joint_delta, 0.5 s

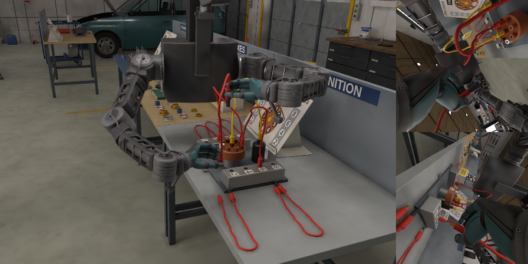R joints 58 22 -59 60 -41 97 12, 520 -1 959, -1 97 -23, -99 2 12, 27, tips 15 26 124, 21 68 125, 4 68 125, -12 69 122. L joints 89 34 -83 78 -7 103 10, 440 41 1175, -32 -94 -14, 95 -32 0, 8, tips 16 -37 123, 21 -60 125, 4 -60 125, -12 -55 121. Torso joints 304. Base. Camera 1521 -225 1500, -91 14 -39, 14 99 2

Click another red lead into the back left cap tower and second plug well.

R500500500500500500500501t500499500i500500500m500499500r500500500 L500500500500500500499492t501481492i499513495m500505498r500500500 B500500500
